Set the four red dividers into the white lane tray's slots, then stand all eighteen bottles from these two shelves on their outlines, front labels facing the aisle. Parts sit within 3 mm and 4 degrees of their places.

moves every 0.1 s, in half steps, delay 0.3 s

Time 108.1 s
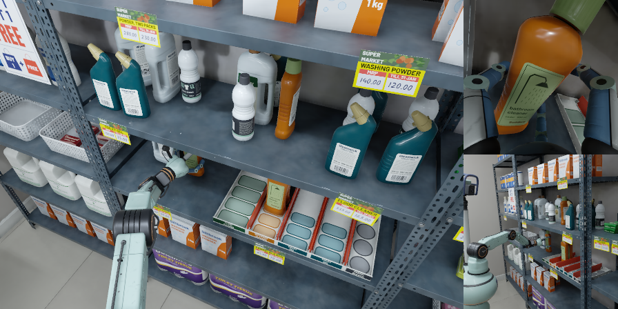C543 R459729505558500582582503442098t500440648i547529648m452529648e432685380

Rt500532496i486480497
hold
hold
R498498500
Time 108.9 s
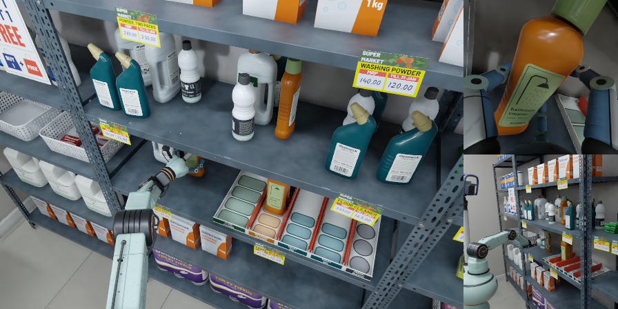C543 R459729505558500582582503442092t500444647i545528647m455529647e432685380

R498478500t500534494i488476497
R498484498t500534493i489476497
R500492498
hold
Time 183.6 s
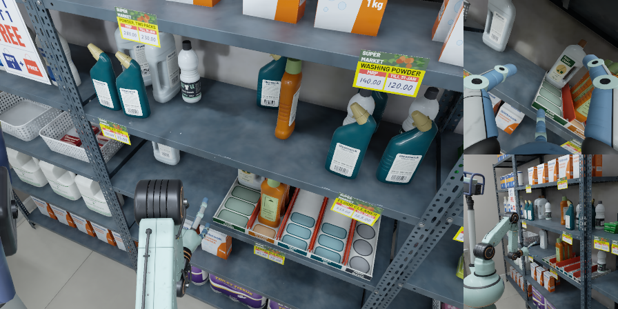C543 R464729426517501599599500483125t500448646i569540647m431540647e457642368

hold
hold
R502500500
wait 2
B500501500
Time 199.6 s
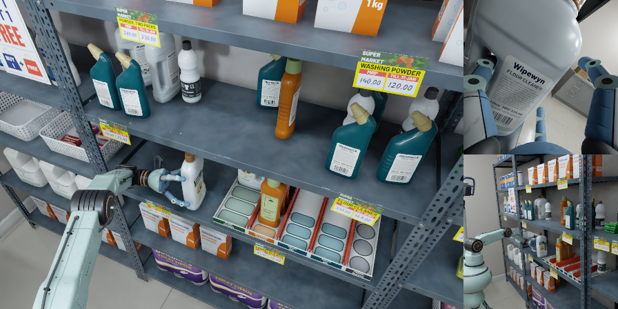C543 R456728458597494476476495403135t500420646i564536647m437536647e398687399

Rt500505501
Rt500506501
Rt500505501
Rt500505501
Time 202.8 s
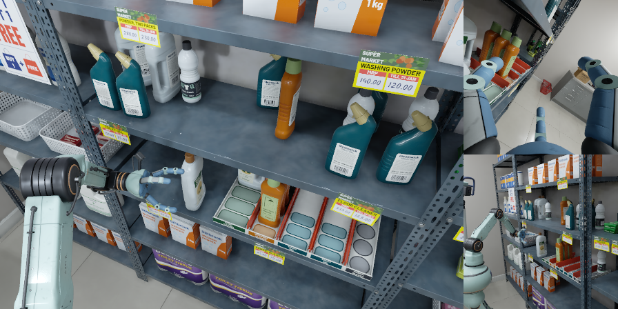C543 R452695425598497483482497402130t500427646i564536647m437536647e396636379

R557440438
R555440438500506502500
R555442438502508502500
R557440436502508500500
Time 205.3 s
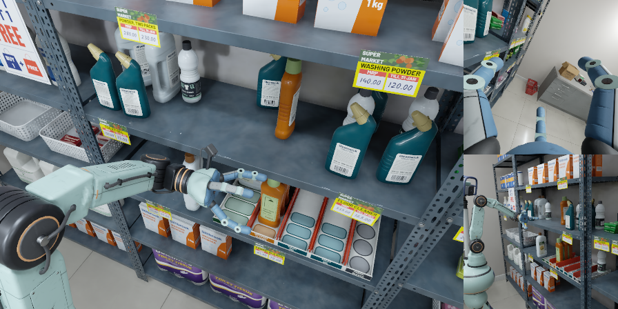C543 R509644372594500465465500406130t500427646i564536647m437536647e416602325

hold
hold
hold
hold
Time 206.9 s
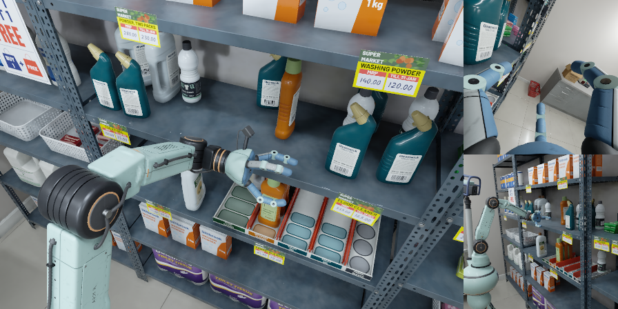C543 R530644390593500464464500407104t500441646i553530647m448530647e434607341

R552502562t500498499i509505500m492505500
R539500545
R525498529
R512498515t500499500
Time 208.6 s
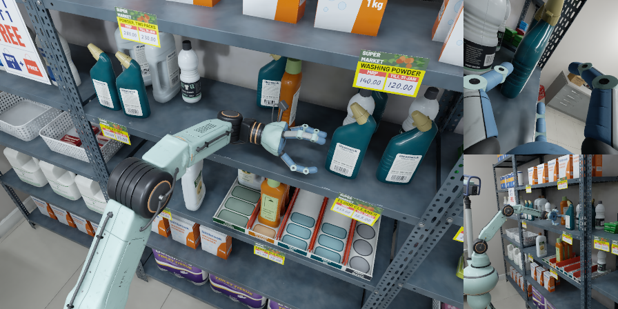C543 R554644416593500464464501407100t500442647i550529647m450529647e451627366

R548500483
R542500484
R534500488
R521498492
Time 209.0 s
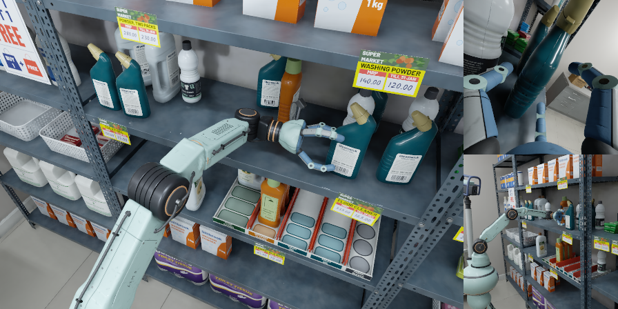C543 R566644417593500464464500407100t500442647i550529647m450529647e458634369

hold
hold
R498500500
Rt500513500i490494500m509494500
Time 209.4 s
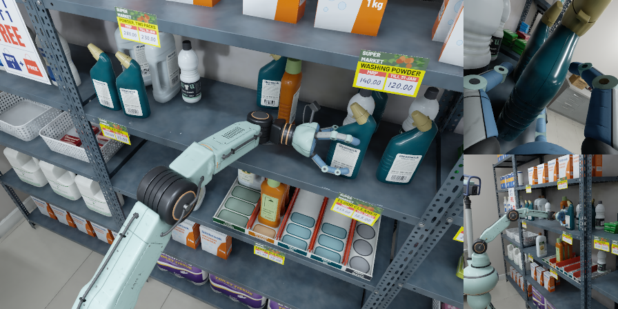C543 R574644414593499464464500407100t500442647i550529647m450529647e462636369

Rt500524501i486492500m514492500
Rt500521502
Rt500519501
Rt500520499i497498500m504497500
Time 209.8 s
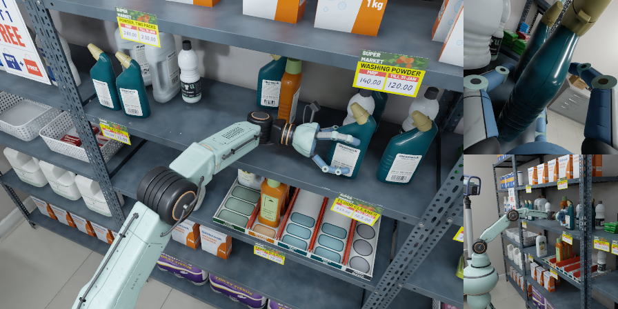C543 R574644414594499465465500406089t500449647i546527647m454527647e462636369

Rt500522497i496497500m506495499
Rt500525494i494493499m508492498
Rt500528491i493488499m510487498
Rt500531487i492482497m511482496
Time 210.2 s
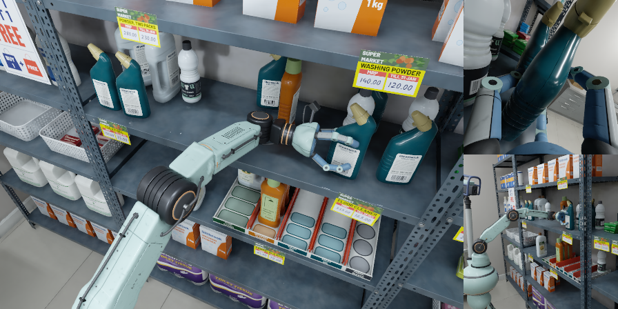C543 R574644414594499465465500406067t500465649i538524647m462524647e462636369

Rt500532486i491477496m512477495
Ri489475495m511476495
hold
hold
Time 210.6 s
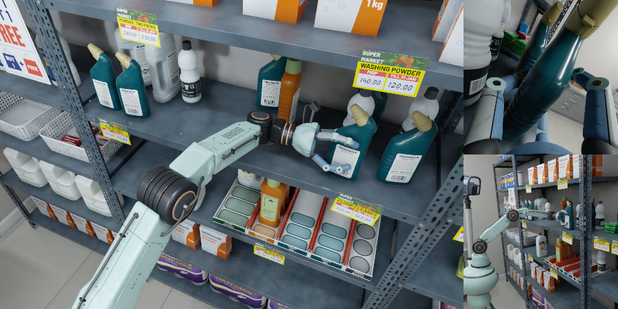C543 R574644414594499465465500406065t500470650i537527647m463527647e462636369

R500496500
R500494500
R500486500t500515495i498493499m502492499
R500478500t500524491i498489499m503488499
R500474498t500532486i497484498m505483498
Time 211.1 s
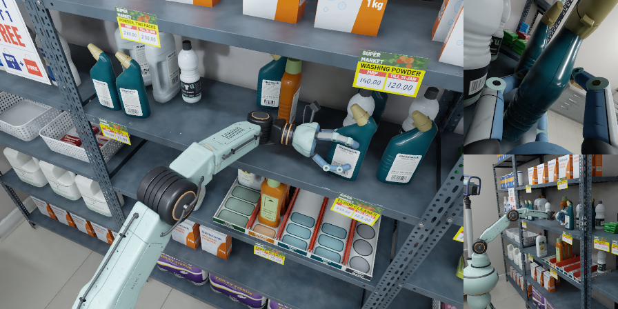C543 R574644414593499464464500407064t500470650i537526647m463526647e462636369

R500472498t500532485i495479497m508477497
R498480500t500532484i492478496m511476496
R498492500t500532484i489476495m512476495
hold
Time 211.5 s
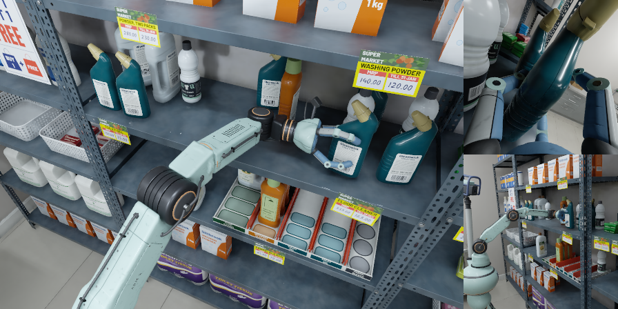C543 R574640414593499464464500407065t500471649i537527647m461527647e462636369

hold
R490496503500492502500
R477496510500484502500
R462494514500474500500
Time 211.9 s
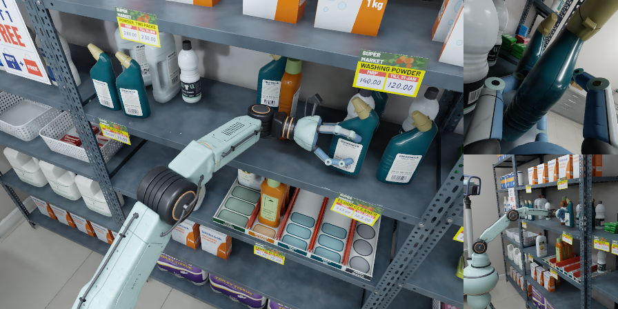C543 R574638414593499464464500407064t500470649i536527646m462526647e462636368

R454498517500468500500
R450498517502464500500
R452498519502464500500
R454498519500464502500
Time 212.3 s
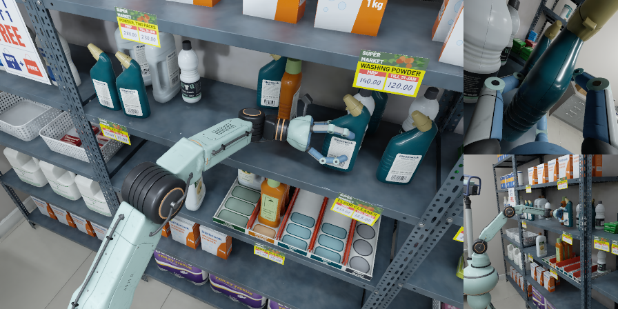C543 R570638417597499476476499403064t500470649i536527646m462526647e457628364

R451498521500464502500
R452496519500464500500
R452496519500462500500
R454498519500462502500
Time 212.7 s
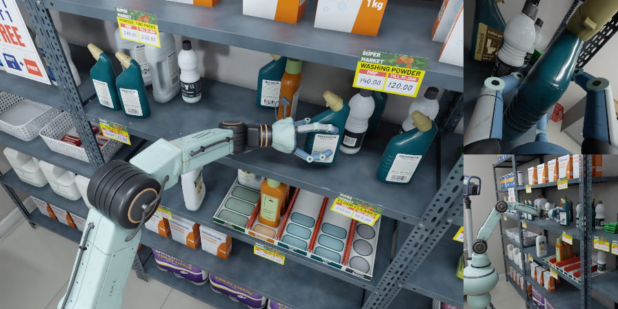C543 R558638423600500507507499400064t500470649i536527646m462526647e447616353

R456496519500464502500
R454496519500464500500
R454496519502464500500
R453496521502462500500
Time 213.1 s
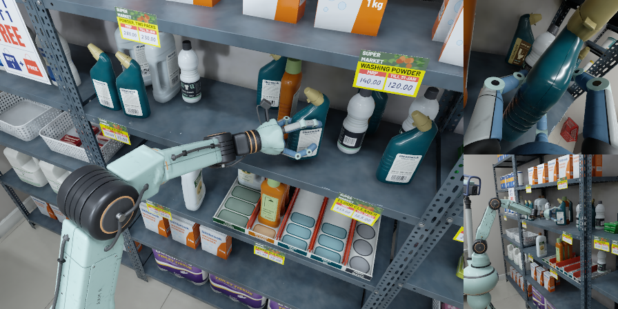C543 R547638428594500535535499406064t500470649i535527646m462526647e440609343

R455496521500462500500
R458496520500464500500
R458494520500464500500
R457494521500464500500
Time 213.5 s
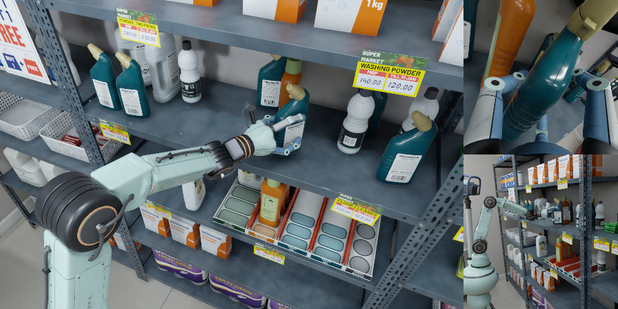C543 R536639434580500559559499420064t500470649i535527646m462526647e435605335

R459496524500464500500
R459496528502464500500
R459496528502462500500
R459496530502462500500
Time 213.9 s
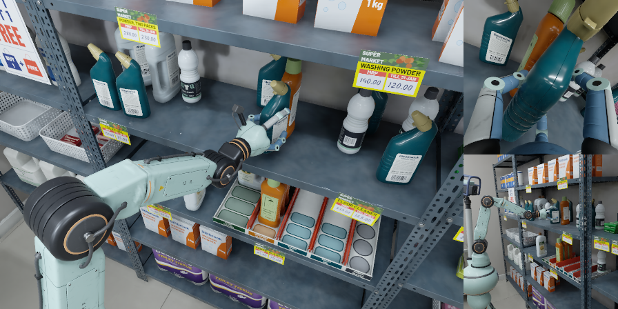C543 R526639438562501579579498438064t500470649i535527646m462526647e433604331

R459496530500462500500
R458496532500462498500
R456494531502462498500
R459496530502462500500
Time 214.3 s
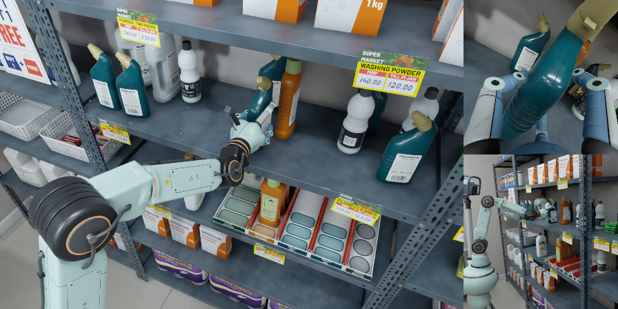C543 R516639445539501592592499461064t500470649i535527646m462526647e435604331

R459496530502460500500
R460496532502460500500
R458496532500462500500
R458496532500462500500
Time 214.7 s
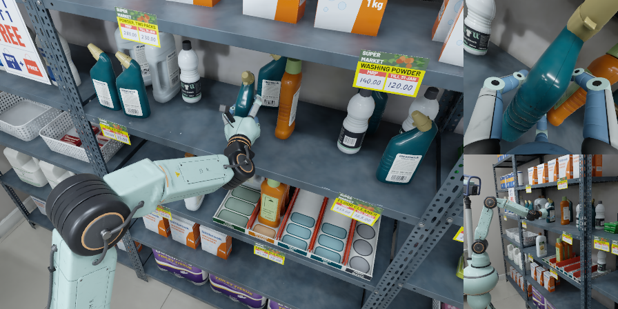C543 R506639452511502599599498489064t500470649i535527646m462526647e439606334

R459496530502462500500
R461496530502464500500
R463496530502466500500
R469502523502472500500
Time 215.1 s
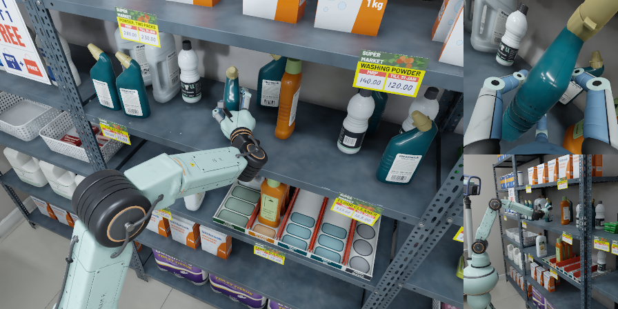C543 R496639459482502598598498518064t500470649i535527646m462526647e446610340

R478508516500480500500
R489512507500490500500
R496518500
R498520498
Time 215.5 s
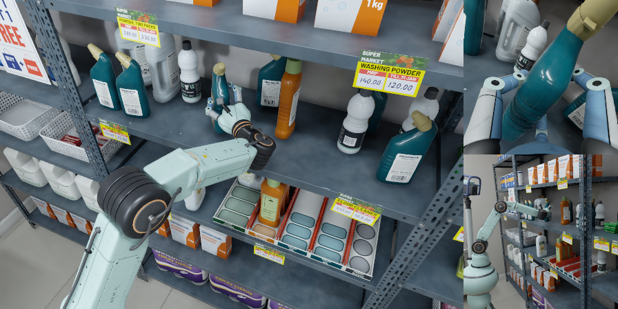C543 R488640464460502592592499540064t500470649i535527646m462526647e452616348

R498520500
R500512500
hold
hold
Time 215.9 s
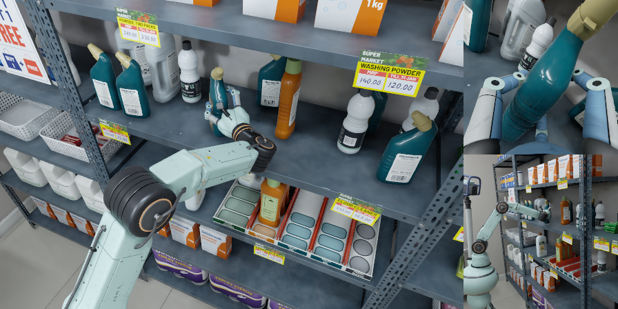C543 R487644465458501591591498542064t500470649i535527646m462526647e454618350

hold
hold
hold
hold
Rt500493499i517510500m484509500
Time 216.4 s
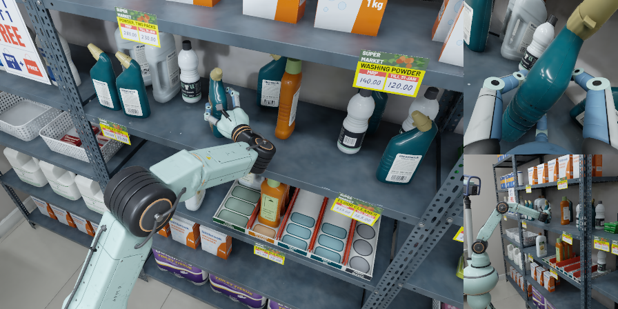C543 R486645465458501591591498542064t500470649i536526646m462525647e454618350

Rt500479499i520512499m480512499
Rt500478499i520512498m480512498
R502504500t500476498i519511496m481511496
R500502500t500490498i510503499m492503499
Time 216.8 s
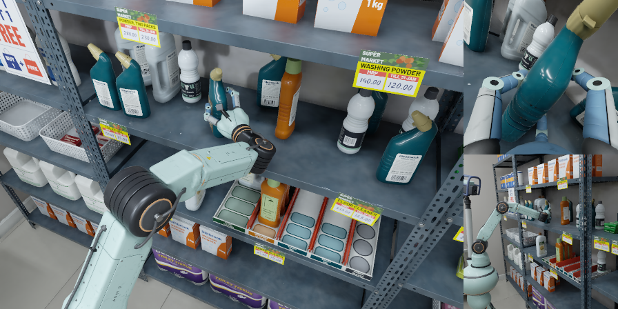C543 R486645465458501591591498542072t500467648i541529647m458527647e454618350

Rt500501499i504498501m497499501
Rt500507500i499495502m502496502
Rt500507500
hold
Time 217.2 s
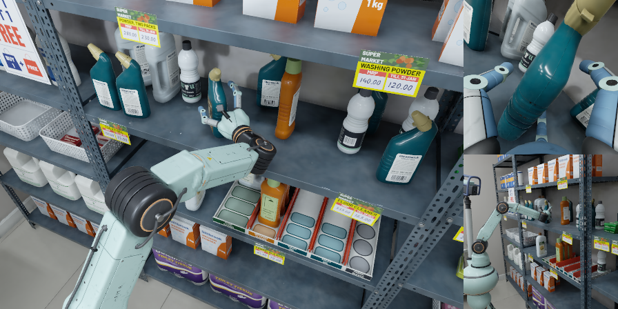C543 R487646465458502591591498542120t500443647i562540645m437539645e454618350

Rt500502500i499499500m501499500
Rt500502500
Rt500501500
R500500496t500485500i496497500m504497500
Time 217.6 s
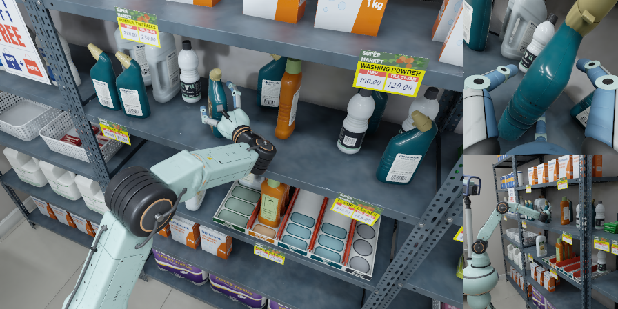C543 R487646465458502591591498542110t500450647i560536646m440535647e454618350

R508500481t500488500i495496501m505497501
R518500462t500487500i496497500m504498500
R526500447
R529500441
R525500436500504500500
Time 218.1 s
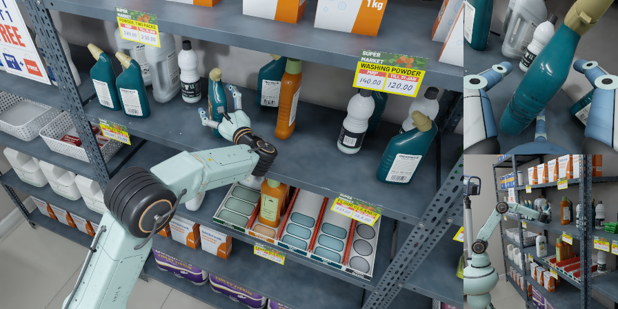C543 R488646462458502591591499542110t500440647i556532647m444533647e454618349

R521498438500510500500
R508496447500518500500
R495494457500526500500
R486494466500532500500
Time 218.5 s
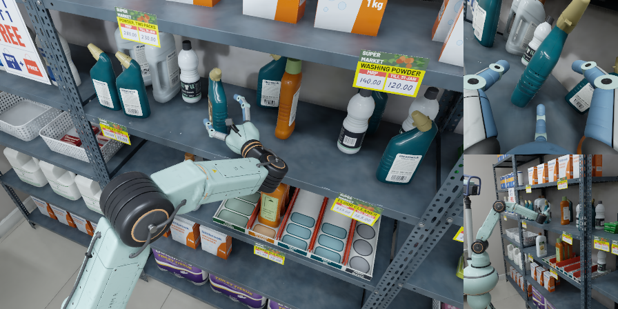C543 R494646448460501592592499540111t500436647i555532646m445532647e454615343

R481496472500534500500
R481496474498536500500
R481496476498536500500
R479496476500536500500
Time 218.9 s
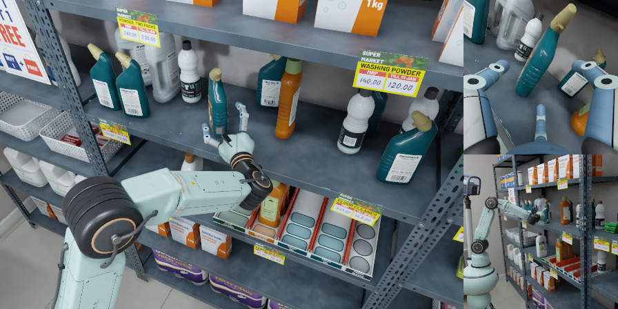C543 R493645440480501598598498520111t500436647i555532646m445532647e444607334

R481496476500536500500
R481494476500536502500
R480494478500536502500
R482496478500534500500
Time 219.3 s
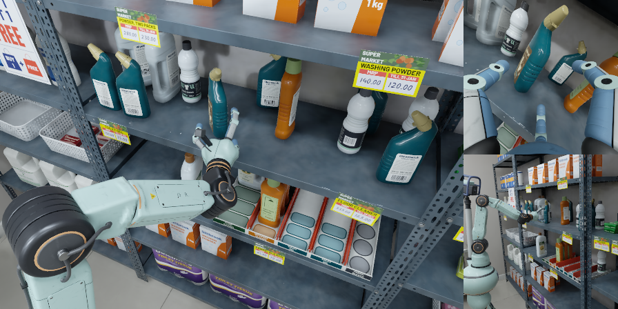C543 R489644434508500600600498492111t500436647i555532646m445532647e429602324

R484496478500532500500
R486496480500530500500
R486496482500528500500
R488496483500526500500
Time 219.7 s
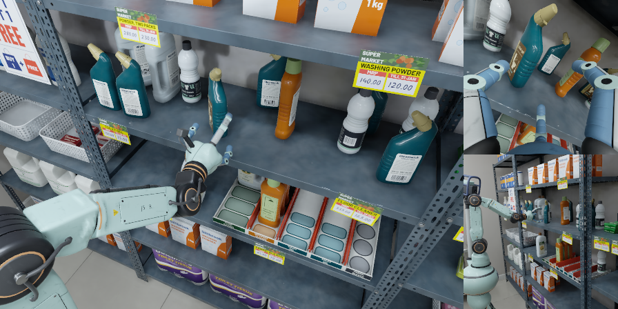C543 R486643429533500594594499467111t500436647i555532646m445532647e418600313

R490496483500524502500
R490496483500524502500
R488496483500526500500
R488496483500530500500
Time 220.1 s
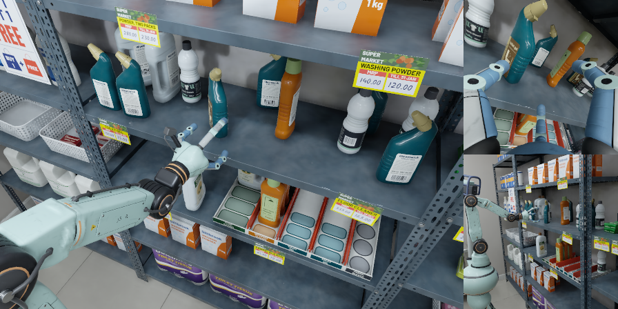C543 R483642425552500586586499448111t500436647i555532646m445532647e414600305

R488498481500532500500
R486498476500534500500
R485496476500536500500
R485496476500536500500
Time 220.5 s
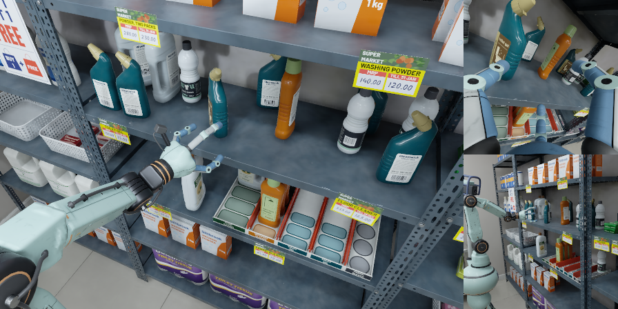C543 R481640421568499574574500432111t500436647i555532646m445532647e416600301

R488498479500534502500
R490498485500526502500
R493498489500518500500
hold
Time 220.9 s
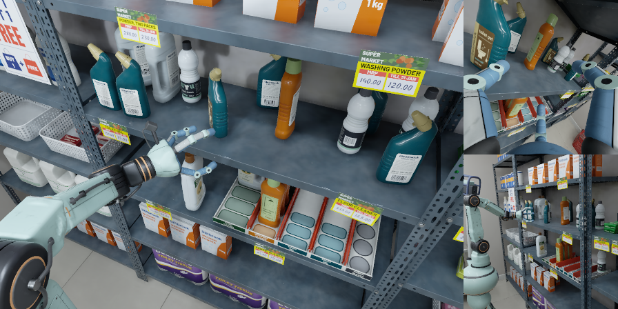C543 R478640415584499554554500416111t500436647i555532646m445532647e419600304

R500500498
hold
hold
hold
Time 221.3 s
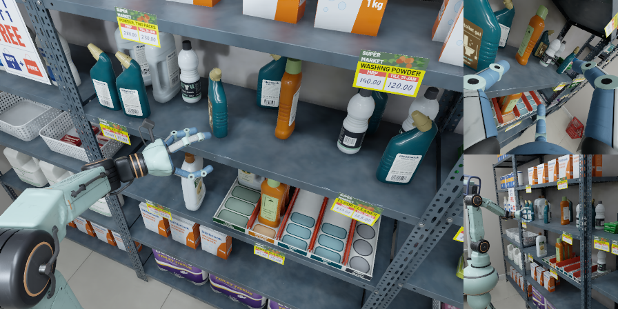C543 R477639412590500544544501410111t500436647i555532646m445532647e420600308

B499498500
B499493500
B498488500
B497483500
B496479500
B495475500
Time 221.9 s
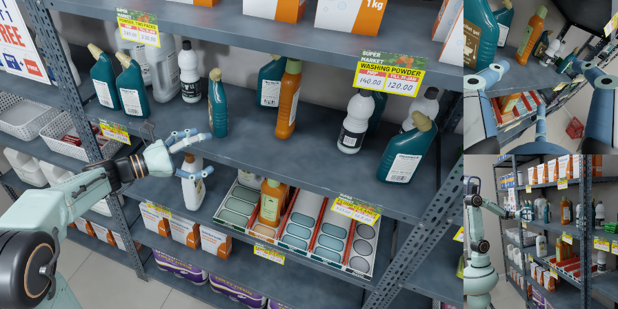C543 R478639412590500544544500410111t500436647i555532646m445532647e421600307

B495472500
B494470500
B494467499
B494465499
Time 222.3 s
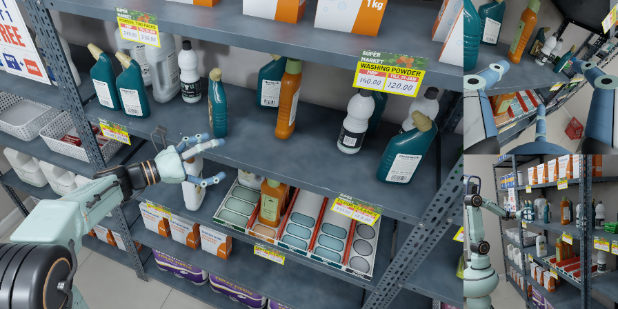C543 R486639406590500544544501410111t500436647i555532646m445532647e429600302

B493464500
B493464500
B493464500
B494465500
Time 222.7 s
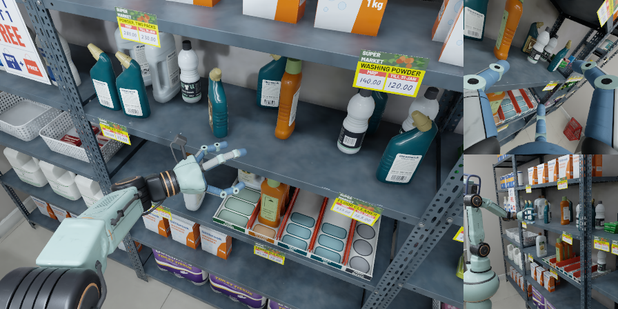C543 R499639397590500544544501410111t500436647i555532646m445532647e441600294

B494467500
B494468500
B495471500
B495475500
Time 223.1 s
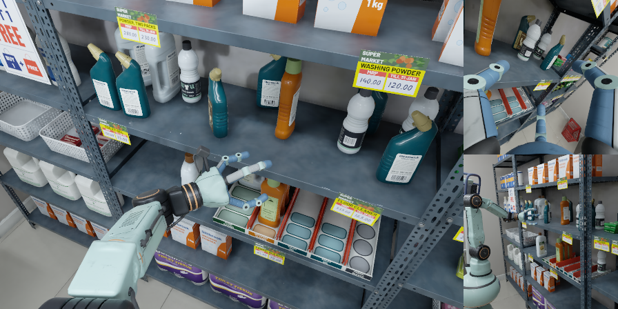C543 R513639388590500544544501410111t500436647i555532646m445532647e454600284

B496479500
B497482499
R498500502 B498487499
B498492500
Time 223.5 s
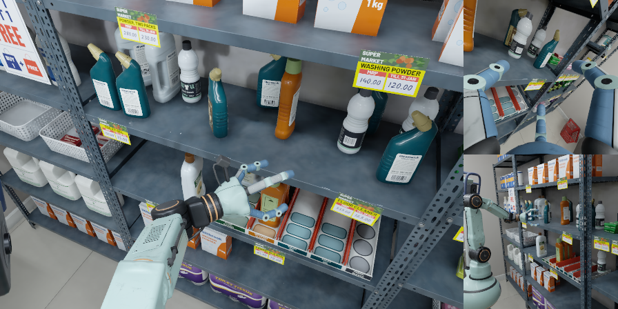C543 R522639381590500544544501410111t500436647i555532646m445532647e465600277

hold
hold
hold
hold
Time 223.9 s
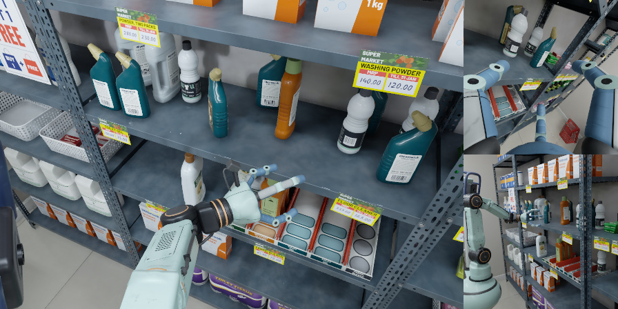C543 R527639378590500544544501410111t500436647i555532646m445532647e470600273

hold
hold
hold
R512500515
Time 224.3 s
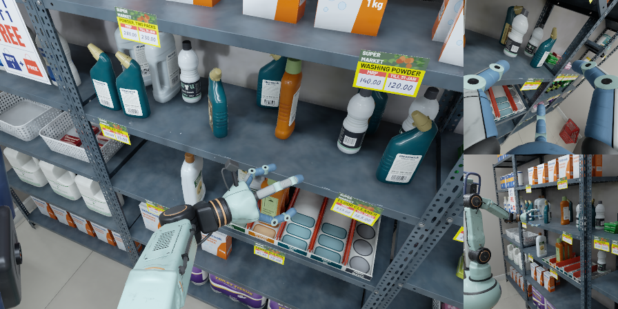C543 R527639378590500544544501410111t500436647i555532646m445532647e470600273

R527500533
R541500553
R551500564
R557500571
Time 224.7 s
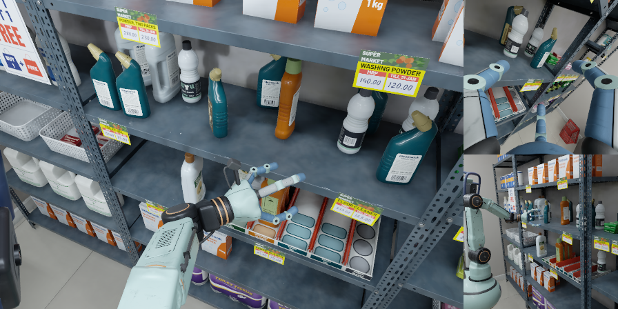C543 R529639380590500544544501410111t500436647i555532646m445532647e470600275

R560500573
R560500573
R558500573
R558500573
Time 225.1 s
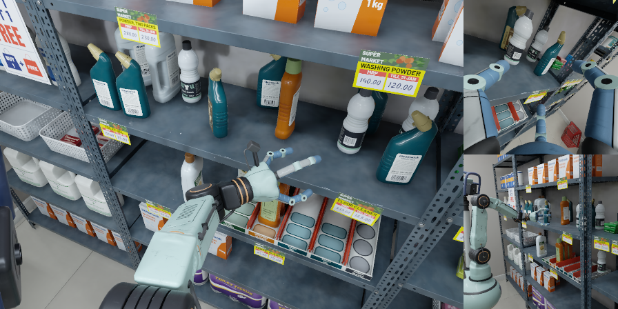C543 R540639394590500544544500410111t500436647i555532646m445532647e471601288

R560500575
R557500571
R554500562
R539500547
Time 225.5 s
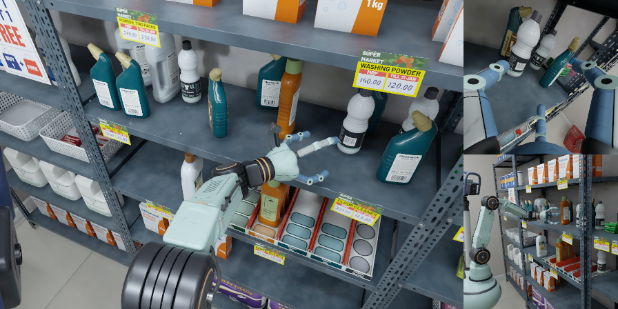C543 R553639410590500544544500410111t500436647i555532646m445532647e476605304

R527500531
R512498515
hold
R500500500
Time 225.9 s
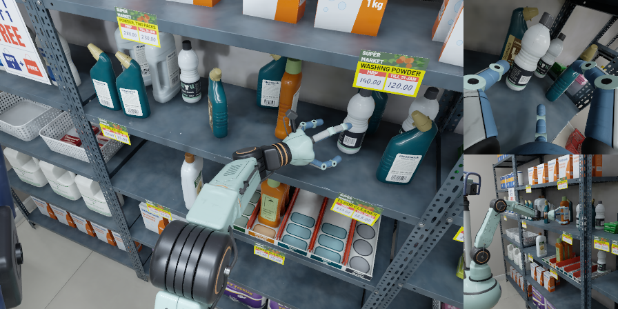C543 R564639422590500544544500410111t500436647i555532646m445532647e481611316

hold
hold
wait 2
R513500511
R527500527
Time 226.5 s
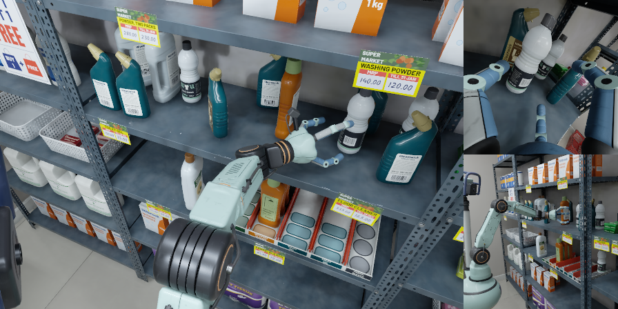C543 R565639424590500544544500410111t500436647i555532646m445532647e482612318

R540500537
R544500539
R544498535
R543498531
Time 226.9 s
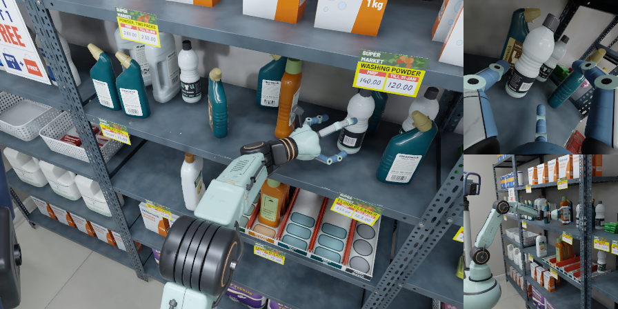C543 R569639427590500544544500410111t500436647i555532646m445532647e484614321

R542500525
R540500520500498498500
R536498518
R529500515
